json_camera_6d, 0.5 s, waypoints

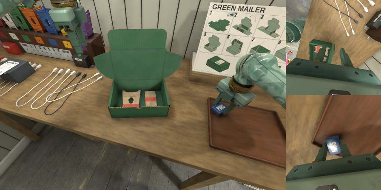R 333 52 528, -1 66 75, 45 68 -59, 39. L -217 -174 439, 1 66 75, -3 -75 66, 44. Base. Head 0 49. Camera 468, 0 -66 -75
{"right": {"position": [0.333, 0.052, 0.528], "rotation": [0.895, -0.334, 0.297, 0.447, 0.677, -0.585], "gripper": 0.039}, "left": {"position": [-0.217, -0.174, 0.439], "rotation": [-1.000, 0.026, -0.015, -0.030, -0.751, 0.659], "gripper": 0.044}, "base": [0.000, 0.000, 0.000], "head": [-0.002, 0.851]}

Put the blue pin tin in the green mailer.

{"right": {"position": [0.290, 0.011, 0.502], "rotation": [0.988, 0.117, -0.101, -0.155, 0.744, -0.650], "gripper": 0.033}, "left": {"position": [-0.218, -0.174, 0.439], "rotation": [-1.000, 0.026, -0.015, -0.030, -0.751, 0.659], "gripper": 0.044}, "base": [0.000, 0.000, 0.000], "head": [-0.002, 0.851]}
